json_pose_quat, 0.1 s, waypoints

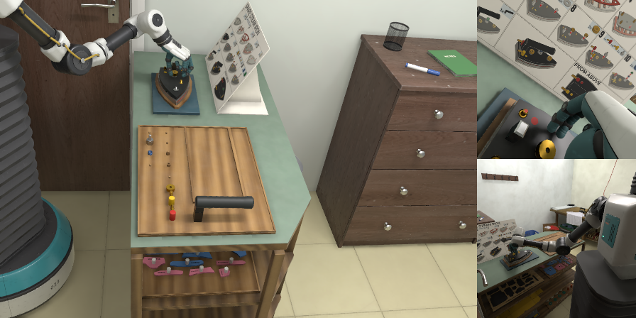R 539 -463 75, -1 1 -100, 55 -83 -1, 30, tips 8 22 124, 23 67 126, 6 67 125, -10 40 66, -21 39 60. Base. Camera -880 -1300 979, 74 28 -61, 45 -88 13
{"arm": {"position": [0.539, -0.463, 0.075], "rotation": [0.004, -0.957, -0.290, 0.003], "gripper": 0.030, "thumb": [0.008, 0.022, 0.124], "index": [0.023, 0.067, 0.126], "middle": [0.006, 0.067, 0.125], "ring": [-0.010, 0.040, 0.066], "little": [-0.021, 0.039, 0.060]}, "base": [0.000, 0.000, 0.000]}

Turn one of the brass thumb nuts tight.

{"arm": {"position": [0.541, -0.461, 0.075], "rotation": [0.000, -0.955, -0.295, 0.001], "gripper": 0.016, "thumb": [0.020, 0.030, 0.124], "index": [0.024, 0.067, 0.126], "middle": [0.007, 0.067, 0.125]}, "base": [0.000, 0.000, 0.001]}
